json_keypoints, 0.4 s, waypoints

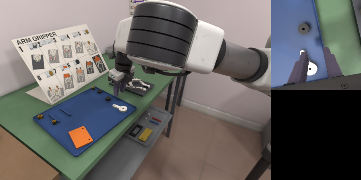R 742 3 66, 19 -2 -98, -9 -100 0, 30. Base. Camera 362 499 467, 43 -73 -53, -85 -53 4
{"arm": {"points": [719.3, 5.2, 184.0, 743.9, 27.5, 66.0, 739.4, -22.1, 66.2]}, "base": [0.0, 0.0, 0.000]}

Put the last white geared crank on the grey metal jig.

{"arm": {"points": [725.0, 37.2, 165.1, 724.5, 62.0, 45.1, 727.6, 12.4, 45.1]}, "base": [-0.1, 0.0, 0.000]}
